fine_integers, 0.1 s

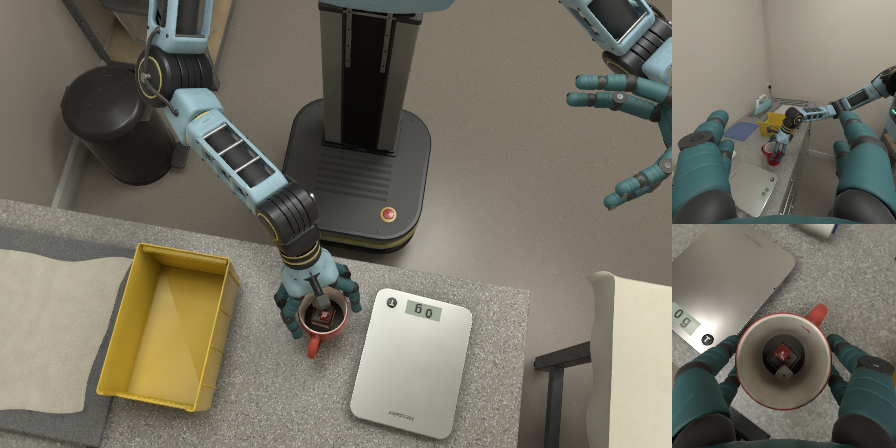R 568 22 68, 42 28 -86, 56 -83 0, 87, tips 19 -51 131, 19 51 131, -19 51 131, -19 -51 131. L 385 313 432, 36 -93 -7, -93 -35 -5, 112, tips 19 66 131, 19 -66 131, -19 -66 131, -19 66 131. Camera 726 76 1057, -30 -6 -95, -18 98 0
56830,2182,6806,-27703,-8484,-7511,8665,1851,-5139,13089,1857,5147,13127,-1857,5072,13135,-1857,-5121,13124,38480,31341,43210,15171,-10986,14631,11170,1857,6612,13103,1857,-6616,13100,-1857,-6616,13100,-1857,6616,13100

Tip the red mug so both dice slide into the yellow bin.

56688,2191,6651,-26839,-8200,-9183,8620,1895,-5072,13091,1857,5247,13113,-1857,5099,13132,-1857,-5110,13122,38456,31323,43228,15174,-11003,14638,11170,1856,6612,13103,1857,-6616,13100,-1857,-6616,13100,-1857,6616,13100
